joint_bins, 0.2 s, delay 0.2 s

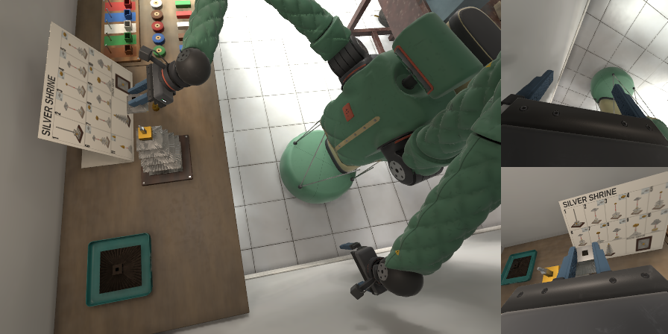R joints 123 45 -107 108 -127 74 81, 889 -235 296, 86 -19 -47, -22 -98 0, 29. L joints 167 -11 140 137 26 43 123, 440 455 131, 0 0 -100, 0 -100 0, 110. Torso joints 379. Base. Camera 772 230 880, -19 -25 -95, -92 38 9

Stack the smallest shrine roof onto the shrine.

128 116 131 122 131 133 132 1 128 128 128 128 128 127 128 255 129 128 128 128
